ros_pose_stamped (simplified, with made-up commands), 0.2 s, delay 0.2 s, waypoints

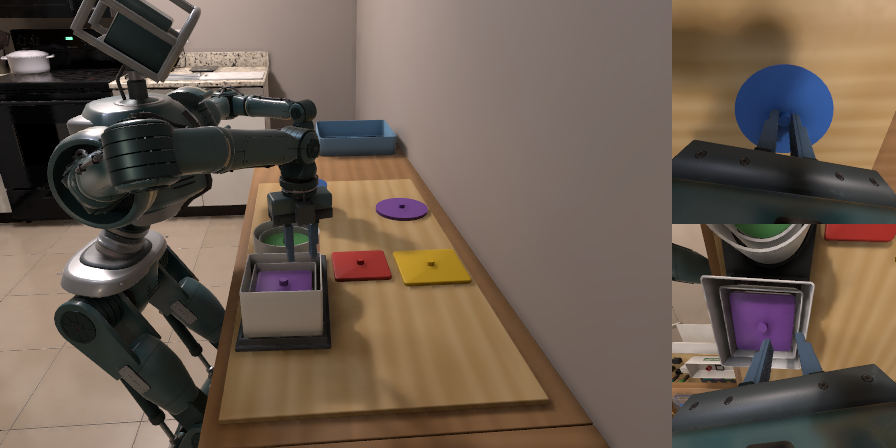R 400 -176 173, 0 0 -100, 90 44 0, 32. L 298 411 103, 0 1 -100, 10 100 1, 16. Base. Camera 570 -1016 625, -11 90 -42, 99 12 0
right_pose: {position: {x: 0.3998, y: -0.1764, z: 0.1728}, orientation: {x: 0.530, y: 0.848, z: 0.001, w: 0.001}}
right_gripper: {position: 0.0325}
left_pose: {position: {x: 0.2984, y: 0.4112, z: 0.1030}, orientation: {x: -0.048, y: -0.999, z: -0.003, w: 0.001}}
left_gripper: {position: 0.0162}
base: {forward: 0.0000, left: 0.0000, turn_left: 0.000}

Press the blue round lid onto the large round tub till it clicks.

right_pose: {position: {x: 0.4526, y: -0.1681, z: 0.1794}, orientation: {x: 0.473, y: 0.881, z: 0.000, w: -0.002}}
right_gripper: {position: 0.0337}
left_pose: {position: {x: 0.3074, y: 0.3552, z: 0.1165}, orientation: {x: -0.050, y: -0.999, z: 0.000, w: 0.002}}
left_gripper: {position: 0.0080}
base: {forward: -0.0005, left: -0.0001, turn_left: 0.000}
